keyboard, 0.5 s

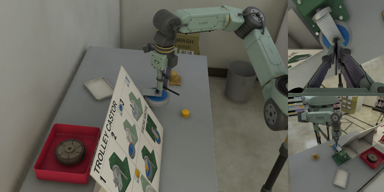R 86 691 914, 0 100 0, 61 0 79, 5. Base. Camera 1653, 2 63 78, 100 -3 0

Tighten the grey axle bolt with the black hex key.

> a15 s5 e60 l1 x4
